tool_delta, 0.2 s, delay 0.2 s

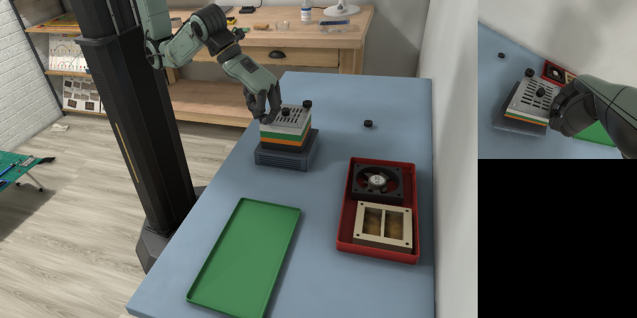R 6 471 816, -1 100 1, 79 1 -62, 15, tips 19 39 148, 31 73 150, 8 73 150, -13 49 72. Camera 623, -7 60 80, 99 12 0

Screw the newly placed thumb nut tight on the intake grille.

R501501500499500559485t502508498i499495499m500496498r500502496
